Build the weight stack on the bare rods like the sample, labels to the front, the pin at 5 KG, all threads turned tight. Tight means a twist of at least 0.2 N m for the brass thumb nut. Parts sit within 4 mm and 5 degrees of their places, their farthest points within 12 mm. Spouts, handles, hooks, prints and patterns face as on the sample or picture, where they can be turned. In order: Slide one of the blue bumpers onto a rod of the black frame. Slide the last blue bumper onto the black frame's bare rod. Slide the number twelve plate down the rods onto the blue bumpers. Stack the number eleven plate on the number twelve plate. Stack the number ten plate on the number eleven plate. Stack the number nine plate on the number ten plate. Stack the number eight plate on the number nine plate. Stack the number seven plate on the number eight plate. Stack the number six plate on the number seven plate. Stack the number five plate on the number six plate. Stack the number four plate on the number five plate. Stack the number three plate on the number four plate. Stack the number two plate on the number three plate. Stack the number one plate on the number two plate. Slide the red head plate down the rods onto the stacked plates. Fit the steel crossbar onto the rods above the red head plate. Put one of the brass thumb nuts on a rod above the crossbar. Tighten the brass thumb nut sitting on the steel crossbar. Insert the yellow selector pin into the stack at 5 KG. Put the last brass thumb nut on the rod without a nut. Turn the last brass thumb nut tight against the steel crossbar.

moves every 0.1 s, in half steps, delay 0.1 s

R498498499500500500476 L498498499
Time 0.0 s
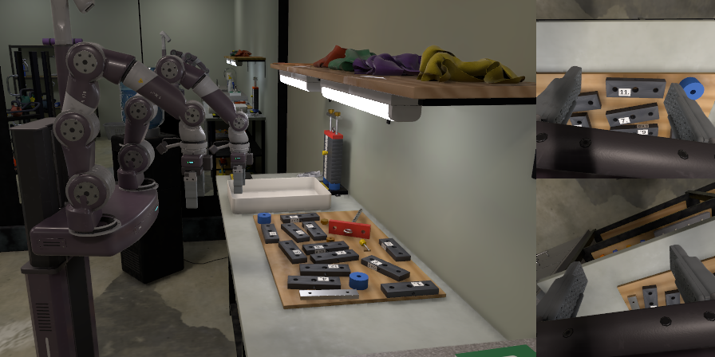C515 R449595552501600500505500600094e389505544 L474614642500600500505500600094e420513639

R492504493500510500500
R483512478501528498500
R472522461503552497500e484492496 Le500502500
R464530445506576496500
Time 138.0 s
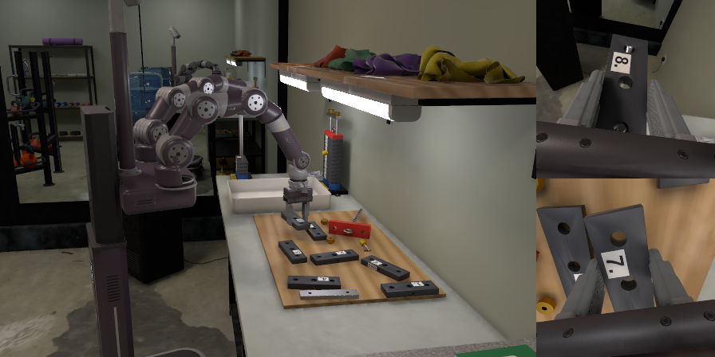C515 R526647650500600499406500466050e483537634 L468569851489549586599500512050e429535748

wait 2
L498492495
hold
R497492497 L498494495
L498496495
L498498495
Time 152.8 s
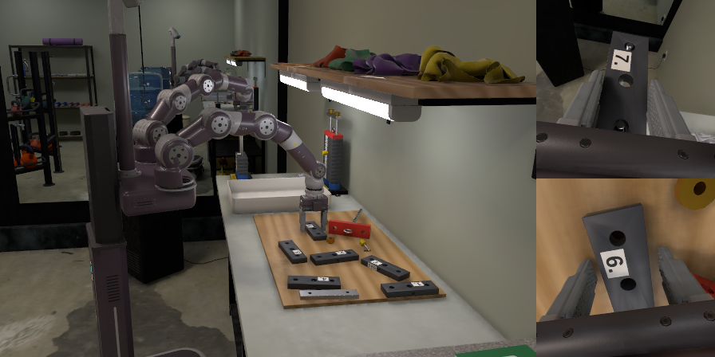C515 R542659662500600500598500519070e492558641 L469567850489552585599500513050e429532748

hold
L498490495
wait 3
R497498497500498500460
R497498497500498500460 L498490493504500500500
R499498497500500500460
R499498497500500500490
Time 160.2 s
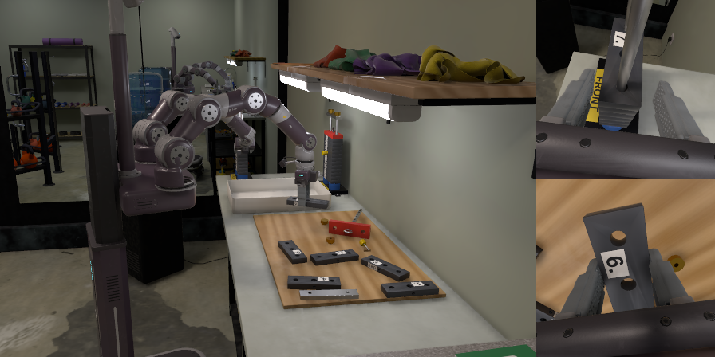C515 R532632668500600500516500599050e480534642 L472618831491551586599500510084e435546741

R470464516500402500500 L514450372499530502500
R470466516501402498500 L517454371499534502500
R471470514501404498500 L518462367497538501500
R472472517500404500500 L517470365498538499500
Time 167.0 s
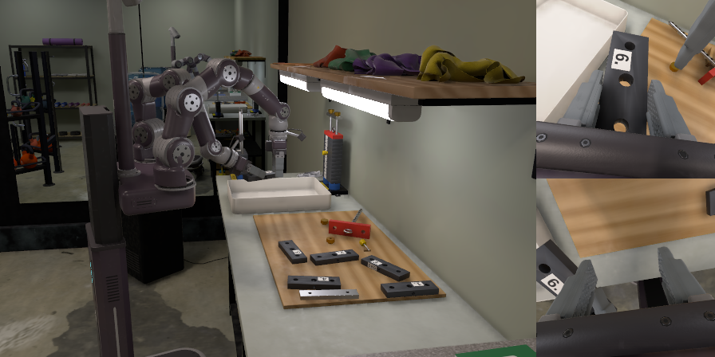C515 R510608668500600501497501400070e461514636 L493610699575549544550500414050e416522686

R516528373498578499500 L497432628507468494500
R514538372498578499500 L491432630507468494500
R515546377498574499500 L485432630507468494500
R514554379496572499500 L483432629507466494500
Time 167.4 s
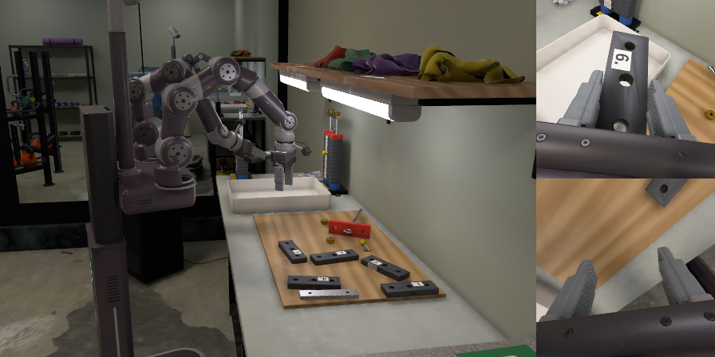C515 R514614644500600501449501414070e462513627 L492599723566546559566501425050e414517693

R512560382496570499500 L481432628508466497500
R514568385498568499500 L477434629508464497500
R512576393498564499500 L474434625505464498500
R510582405498558499500 L472432624503464497500
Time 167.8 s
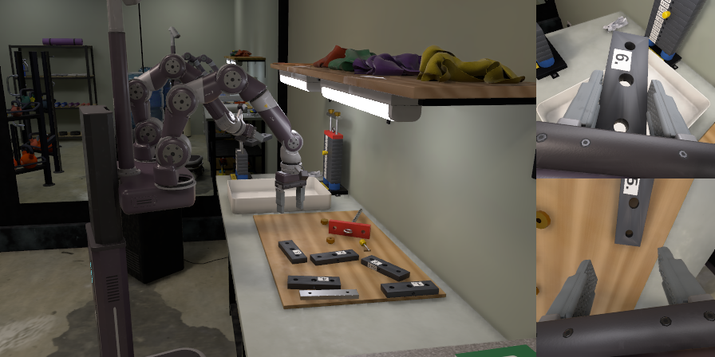C515 R519630618500600501411501454070e472521614 L487585754547544577585503447050e411511702

R505584427496544499500 L469432626503464497500
R501584455496526499500 L468432625503464499500
R499574480498510499500 L466432622501464498500
R498558495 L466432622501464498500
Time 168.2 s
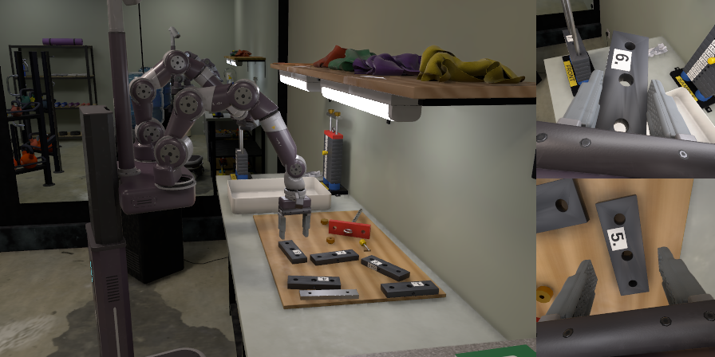C515 R520647607500600500403500475070e481533609 L481572780525545586595503470050e413508709

R496538499 L467430620500464500500
R496518500499500497500 L470428619498464499500
L472428618497466497500
R496498499 L477428618498466495500
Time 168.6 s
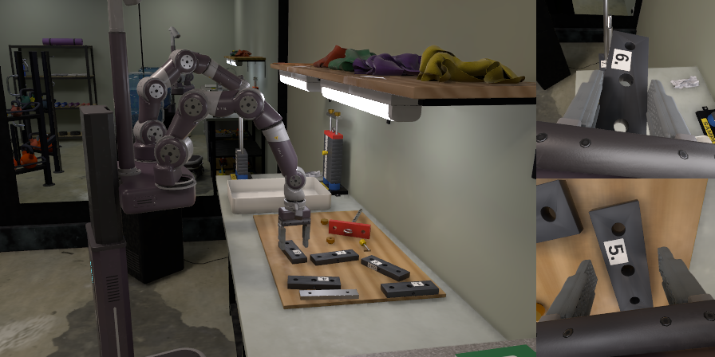C515 R520652607501600500403501475070e483536609 L474560806502549587600502496050e419509719

L482436620500472496500
L485452623501482498500
L484470627501490498500
L485486623
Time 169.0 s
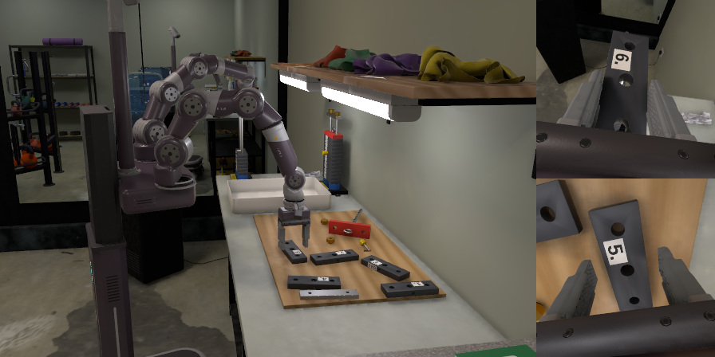C515 R520652607501600499403501475070e483536609 L471551829490552585599501512050e425515731

L486492604
L490492574
L493490540
L497488512
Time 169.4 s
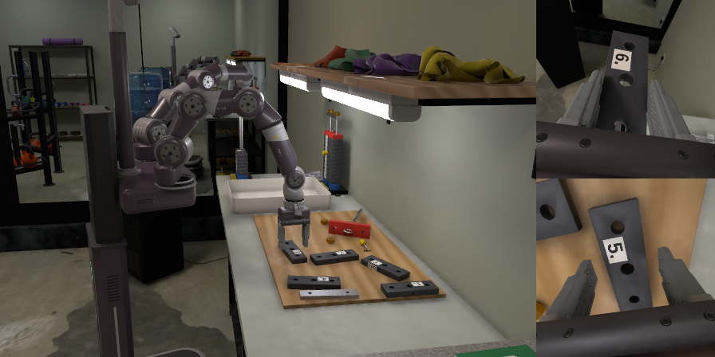C515 R520652608501600499403501475070e483536609 L468552850489552585599501513050e430530749

Re514496501 L499486497e505510504
L500490494504500500500e502508501
L500492496e502506501
Le502504501
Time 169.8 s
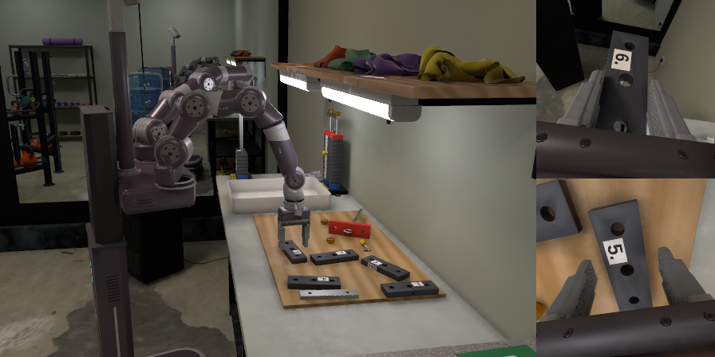C515 R520652607501600499403501475070e484535609 L469552851489551585599500512050e430531749

hold
hold
R500514496502500501500 L497514492
R502528494501498503500 L497536490500500500500
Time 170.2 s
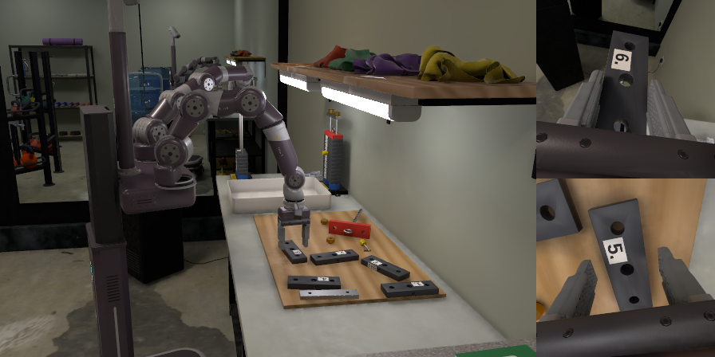C515 R520653607501600500403500475070e485536608 L469553851489551586599500512050e430531749

R502532494 L499552491
R500526496 L498550493
R497514497 L498548495
L496534494
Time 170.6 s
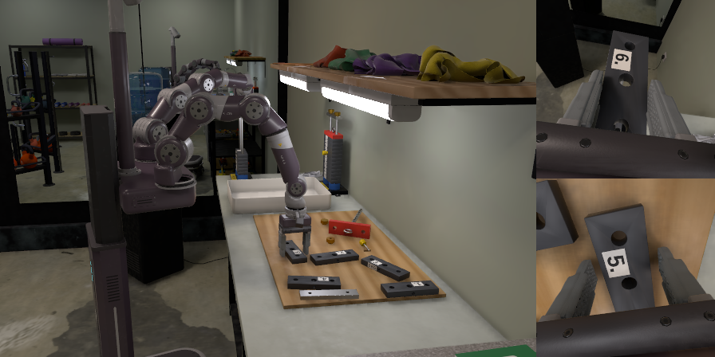C515 R521659607500600500404499474070e487541608 L469566851489552585599500512050e430532749

L496516494
R499500497
R499500497 L498492493
hold
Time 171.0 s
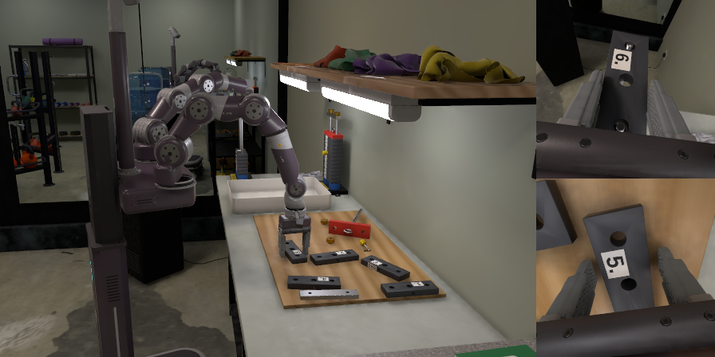C515 R521659607500600500404500474070e487541608 L469569850489552585599500513050e430532749

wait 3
L498488495
R500498496 L497486492
L497486492
R498500495
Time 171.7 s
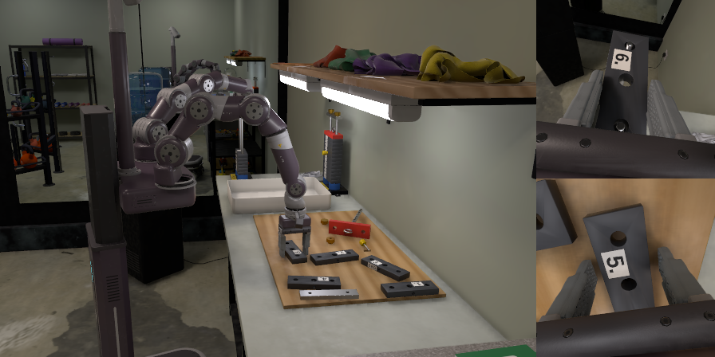C515 R521659607500600500404500474070e487541608 L468568850489552585599500513050e429532748

hold
L500492496504500500500
R499498497500500500460
R499498497500500500460 L498498495
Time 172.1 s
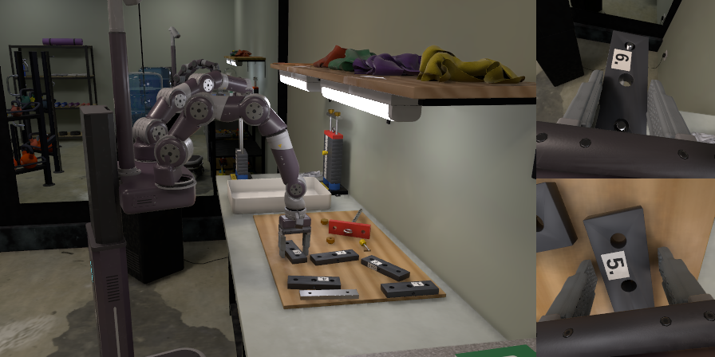C515 R520659607500600500403500474070e487541608 L469568850489551585599500513050e430532748

R499498497500500500460 L497506497
R499498497502500501490 L497520497
R499498497502500501490 L498536495
R499498497500500500490 L500564496
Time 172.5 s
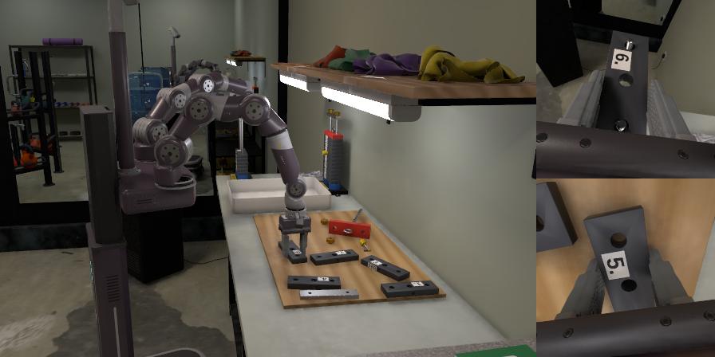C515 R521659607500600500404500474050e487541608 L468572850489551585599500513050e430534749

L500588496
L500606494
R499496497 L500612494
R499478497 L500612494
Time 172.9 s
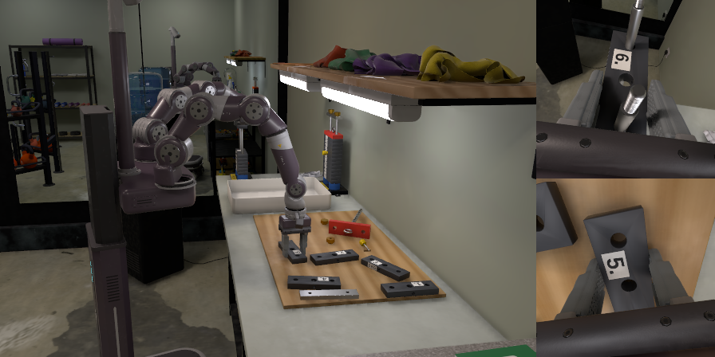C515 R521659607500600500404500474050e487541608 L469593850489551585599500513050e432544751

R499454497 L502604494
R501438498 L502580494
R500436500 L502558494
R501456498 L502538494
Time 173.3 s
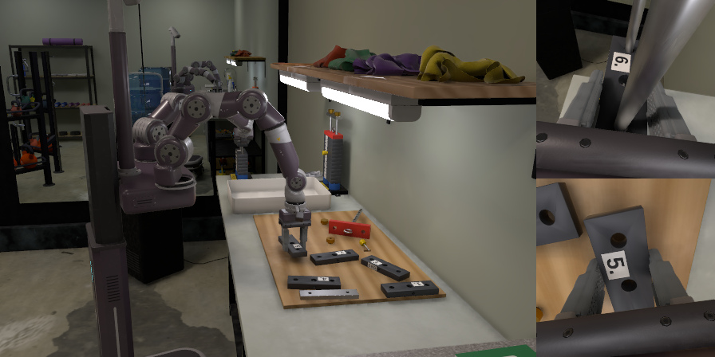C515 R520651607500600499404499474050e483533608 L469614850489551585599500513050e434556753

R499480497 L502526494
L500512494
hold
hold
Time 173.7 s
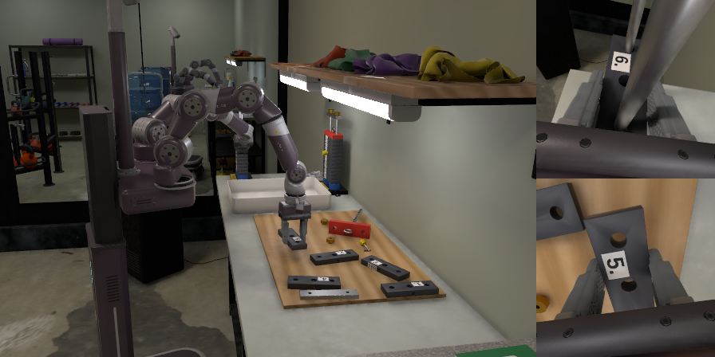C515 R520647606500600499404499474050e483532609 L469619850489550586599500513050e435559754

R500492500503500499500
hold
hold
hold
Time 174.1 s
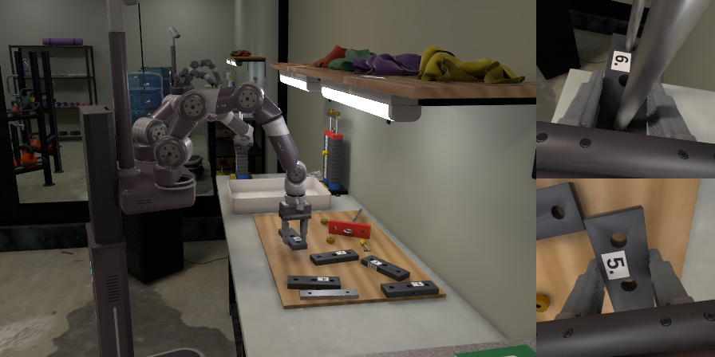C515 R520647606500600500404500474050e483532608 L469619850489550586599500513050e435559754

hold
hold
R499494502
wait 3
L499494497502500501500
